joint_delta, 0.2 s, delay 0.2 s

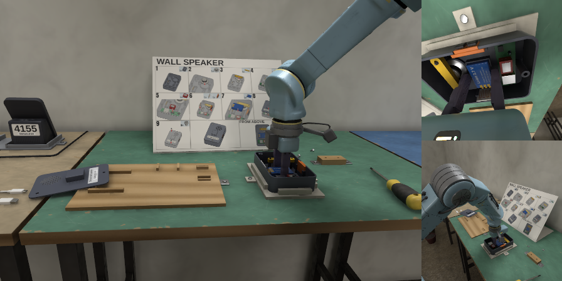R joints 37 45 38 104 -56 55 -66, 557 -102 834, -2 -5 -100, -97 25 1, 39. Torso joints 458. Base. Camera 79 264 1091, 89 -34 -31, -35 -94 3

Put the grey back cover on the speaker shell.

R484462538482513556413509 B500500500
